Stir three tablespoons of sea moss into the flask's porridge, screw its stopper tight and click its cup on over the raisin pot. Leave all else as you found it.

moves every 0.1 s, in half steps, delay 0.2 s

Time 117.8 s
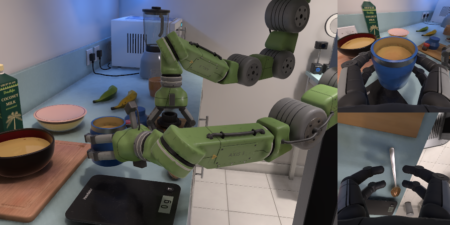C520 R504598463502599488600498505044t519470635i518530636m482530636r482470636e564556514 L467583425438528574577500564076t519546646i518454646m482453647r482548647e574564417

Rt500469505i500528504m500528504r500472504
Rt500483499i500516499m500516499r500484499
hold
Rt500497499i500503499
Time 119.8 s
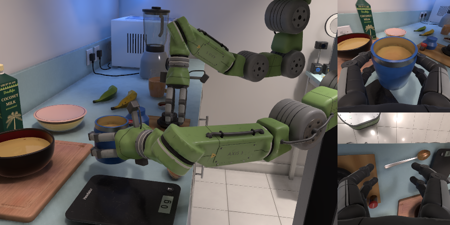C520 R508586474498595469483470406083t519449646i518548647m482549647r482451647e573555526 L469585431440528575578500562076t519546646i518454646m482453647r482548647e575566419

R501490550490574473500e500522520 L526520603500518500500
R497490552490576473500 L522522585500514500500
R496492556488578472500 L517524562500512500500
R496492564487578471500 L513522539502510501500
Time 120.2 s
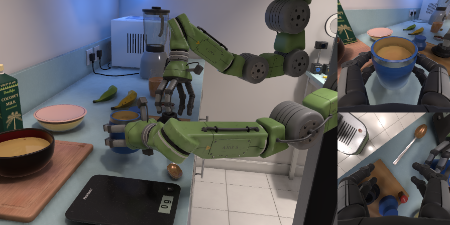C520 R507583485496593463424473440084t519450646i518550647m482550647r482450647e576558532 L474590456450528582586501552076t519546646i518454646m482453647r482548647e579571429

R494496572486578468500 L510522527502508501500e493512507
R494500572490568470500 L507520515
R494502563492552477500 L504516505
R495504548495536484500 L502510501
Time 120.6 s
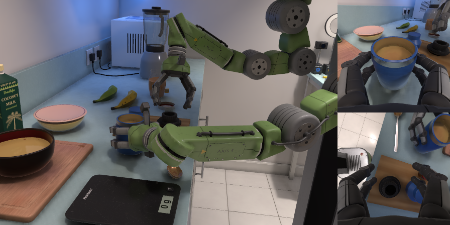C520 R505582500494590457401491494084t519450646i518550647m482550647r482450647e579556538 L476596462455527585588501547076t519546646i518454646m482453647r482548647e578574431

R498504533497522490500 L503504500
R501500518499512494500 L503500500
R503498507
R502498501500500500500
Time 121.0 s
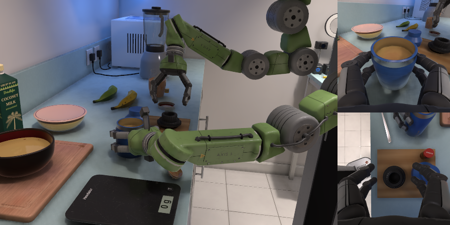C520 R504583508494589455401500514084t519450646i518550647m482550647r482450647e579557541 L476598462455527585588501547076t519546646i518454646m482453647r482548647e578574431

R503500500
hold
hold
hold
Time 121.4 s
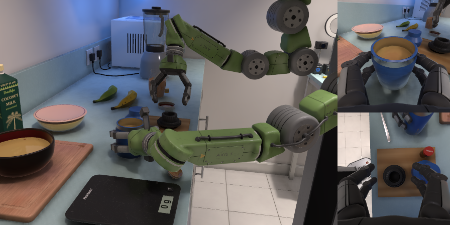C520 R504583508494589455401500514084t519450646i518550647m482550647r482450647e579557541 L476598462455527585588500547076t519546647i518454646m482453647r482548647e578574431

hold
R503498500
hold
R501498498
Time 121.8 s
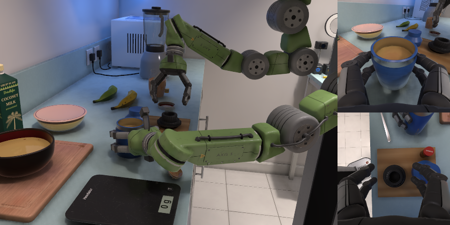C520 R504583508494589455401500514084t519450646i518550647m482550647r482450647e579557541 L476598462455527585588500547076t519546647i518454646m482453647r482548647e578574431

hold
R503498500
hold
R504502501t500504500i500497500m500497500r500503500
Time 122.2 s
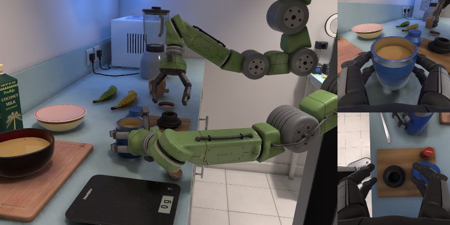C520 R504583508494589455401500514084t519450646i518550647m482550647r482450647e579557541 L476598462455527585588500547076t519546647i518454646m482453647r482548647e578574431

R503518500t500505500i500496500m500496500r500504500e496526499 Le497496500
R500536500i500495500r500504500e496540499 Le497494500
R500546500t500502500i500495500m500496500r500504500
R502546501499500502500t500501500i500496500m500496500r500505500
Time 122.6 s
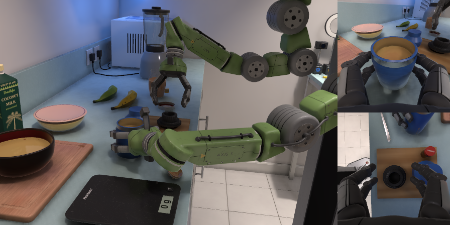C520 R504586508494589455401500514077t519454646i518547647m482547647r482453647e579559540 L476598462455527585588500547076t519546647i518454646m482453647r482548647e578574431

R503536500t500502500m500496500
R502524501t500500501i500498500m500498500r500502500
R502512501t500507500i500489499m500490499r500510499
R503508500t500501500i500499500m500500499r500501500
